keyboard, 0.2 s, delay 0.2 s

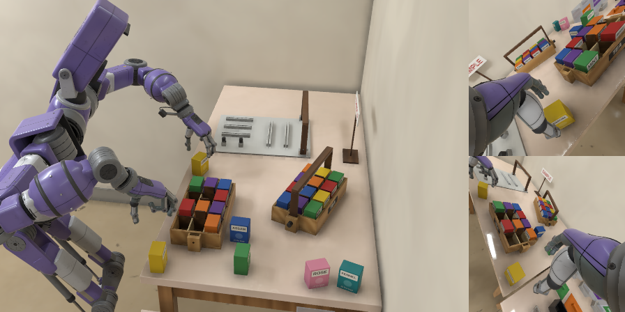R -217 842 1060, 0 100 0, 91 0 42, 74, tips 15 2 124, 23 91 125, 6 91 125, -10 40 66. L -130 968 1594, 0 100 0, -88 1 48, 74, tips 15 -2 124, 24 -91 125, 6 -91 125, -10 -40 66. Base. Camera 1064, 0 53 85, 100 0 0

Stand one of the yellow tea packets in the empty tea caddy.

L> d1 f4 x1 thumb 0 -1 0 index 0 2 0 middle 0 2 0
